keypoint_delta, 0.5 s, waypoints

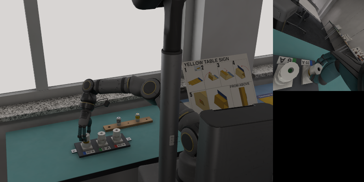R -222 728 1173, 0 100 0, -31 0 -95, 29, tips 13 18 104, 20 59 105, 5 59 105. Base. Camera 792, 0 40 92, 100 1 0

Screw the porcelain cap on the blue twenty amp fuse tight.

R501500500504500480493501522t501512498i499493499m500493498
